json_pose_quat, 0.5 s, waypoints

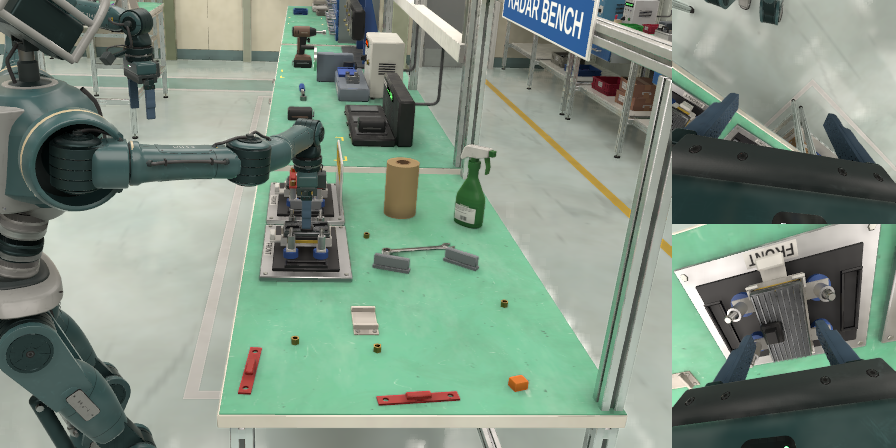R 596 -95 950, 0 0 -100, 50 87 0, 78. L 328 256 1162, 0 0 -100, 0 100 0, 110. Base. Camera -235 -1491 1619, 51 77 -39, 84 -54 3
{"right": {"position": [0.596, -0.095, 0.950], "rotation": [0.001, -0.258, -0.966, 0.000], "gripper": 0.078}, "left": {"position": [0.328, 0.256, 1.162], "rotation": [0.000, 0.000, -1.000, 0.001], "gripper": 0.110}, "base": [0.000, 0.000, 0.000]}

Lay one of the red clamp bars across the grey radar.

{"right": {"position": [0.543, -0.155, 0.976], "rotation": [0.001, -0.382, -0.924, 0.000]}}
